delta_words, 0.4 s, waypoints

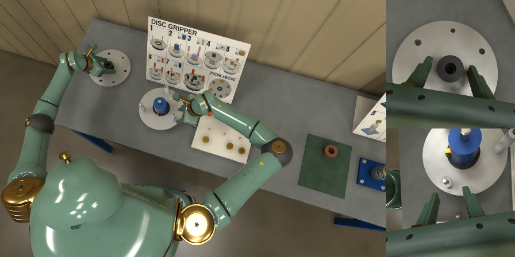R -43 1036 354, -47 88 7, 15 0 99, 44. L -389 1121 632, 46 81 37, 61 1 -79, 65. Base. Camera 2007, 1 96 28, 100 -1 0

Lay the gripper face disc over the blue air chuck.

R right 32 down 1 near 1 ccw 17 tipright 5 L right 0 tipaway 0 close 30 B500500500
